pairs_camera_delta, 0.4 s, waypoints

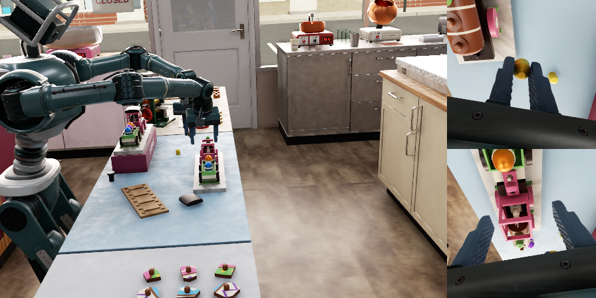R -68 -34 1752, 1 78 63, -99 10 -11, 70. L -128 -64 1926, 4 95 32, -96 -5 27, 18. Base. Camera 1508, -5 -95 -32

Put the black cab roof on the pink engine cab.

R: position x=-15 y=+44 z=-91 rotation rx=-4.2 ry=-9.7 rz=-4.0 | L: position x=+63 y=-6 z=-52 rotation rx=-0.6 ry=-14.4 rz=-5.2 grip=-3 | base forward=-1 left=+0 turn_left=+0.0
